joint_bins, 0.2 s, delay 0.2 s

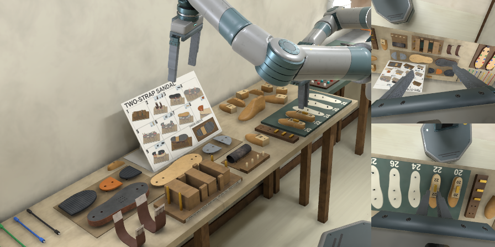R joints 71 52 -96 134 -113 83 -78, 414 -228 65, 0 0 -100, 32 95 0, 21. L joints 115 60 -84 82 -85 108 -157, 623 501 490, 20 0 -98, 0 100 0, 128. Torso joints 749. Base. Camera -21 1701 1001, 42 -78 -46, -89 -44 -8

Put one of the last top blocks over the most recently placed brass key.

134 134 130 96 140 121 90 65 128 128 128 128 128 128 128 255 128 128 128 128
